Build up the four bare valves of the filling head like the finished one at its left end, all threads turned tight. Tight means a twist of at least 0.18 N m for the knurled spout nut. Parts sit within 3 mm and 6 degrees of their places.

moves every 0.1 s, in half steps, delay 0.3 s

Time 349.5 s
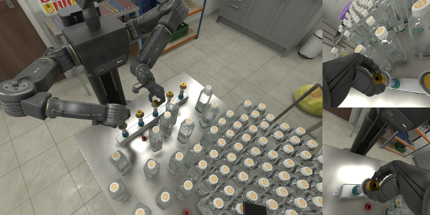C556 R457662339501599486491514599022t513522604i520557605m505556606r492534555l482533549e390600327 L496663370486599503404486523023t513479604i520445606m506444605r492466555l483467550e515578430

R500500500500624500500m499492497r500500498 L496498502500624500500r499500498
R500498500500646500500r500500498l500500498e418490505 L496498502500646500500i499507498r500500498l500500498e565526577
R500500500500654500500 L496498502500654500500
R500500500500656500500i499494499r500500498l500500498e425494510 L494500502500658500500t499489497r500500498l500499498
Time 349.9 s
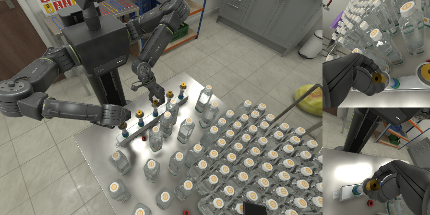C556 R457663339498599486514515598021t513522604i520556605m506555605r492534552l483533547e388600327 L496663370487599506412486546020t513478604i520446605m505445605r492466552l482467547e517578432

R500498500502656498500e435500509 L494500502498658500500
R500498500502656498500e456502508 L496500502498658500500
R498498500500656496500r500501498l500501499 L498498502498656502500t498490497r500499499l500499498
R498500500500656498500e506488503 L498498502498656502500
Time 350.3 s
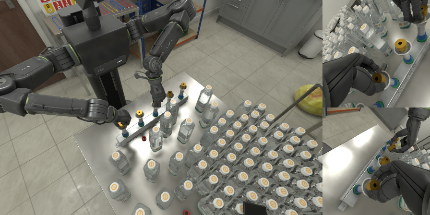C556 R457663338486599491583516553020t513523604i520556605m505555605r492533550l482533545e375597328 L496663370497599515477484596020t514478604i520446605m505445605r492466550l482466545e527583443

R498500500498656498500 L498498502498656504500
R498500498498658498500 L498498504498658504500
R498500498498658498500i499493498r499501499l500501499e583460507 L498498504498658504500t498488497m500507498r500499499e499572436
R498500500498656498500t501510498i499494499m500493498e604438521 L500498504498656504500t498489498i499505499m500506498e477532422
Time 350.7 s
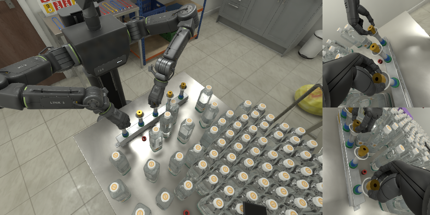C556 R457663338484599503597516482020t513523604i520557605m505556605r492534548l482534544e370596330 L495663370508599514549484586021t513479604i520446605m505445605r492466548l482465543e534595448

R498500500496620498500t501505499i499497499m500497499 L498498502498622504500t499495499i499502499m500503499e472500432
R498498500496568500500t500501500i500501500m500501500r501499501l500499501 L498498500500570504500t500501500i500499500m500500499r500501501
R498498502498494500500t501500500i500502500l500499501e502490506 L498498498500494502500m500499500
R500500502500426500500t501499500i500503500m500502500e453512494 L500498498500426500500t499502500i500499500m500498500
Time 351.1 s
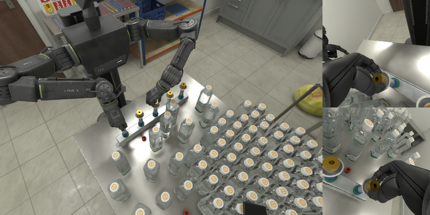C556 R457663338493599514548516414020t512523604i520556605m505555605r491535547l482535543e380591331 L496663371515599503597484518021t514479604i520446605m505445605r492465548l482465543e535607440

R500500504500378500500t501498500i500503500m500502500e418548481 L500498498500378498500t499502500i500498500m500497500
R500498504498354498500t500497500i500504500m500504500 L500498498500356500500t499504500i500496500m500496500e505440566
R498498504498348498500t500495500i500504500m500506500r499500503l500500502 L500498498498348500500t499504500i500492500m500493500r500500502l501502502
R500498502498346496500r499499503l500499503 L500498498498346502500r500500505l500502504e463388535
